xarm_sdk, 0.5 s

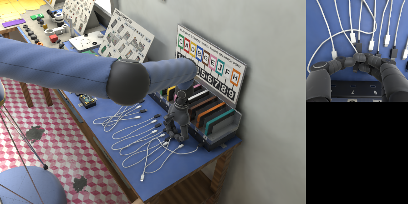R 730 -550 8, -10 1 -99, 6 100 1, 1, tips 0 -16 159, 15 0 157, -15 15 161. Base. Camera 107 -1206 1001, 45 60 -66, 81 -59 1
arm.set_servo_cartesian([730.4, -550.1, 7.8, 179.6, -5.8, 176.8])
arm.set_gripper_position(5)
arm.move_thumb(0.0, -15.6, 159.2)
arm.move_index(15.2, 0.1, 157.2)
arm.move_middle(-15.2, 15.4, 161.1)
base.move(0.0, 0.0, 0.0)

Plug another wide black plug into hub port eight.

arm.set_servo_cartesian([730.5, -550.3, 7.1, 179.5, -5.9, 177.0])
arm.set_gripper_position(138)
arm.move_thumb(0.0, -24.2, 158.3)
arm.move_index(15.2, 21.2, 159.1)
arm.move_middle(-15.2, 23.7, 160.2)
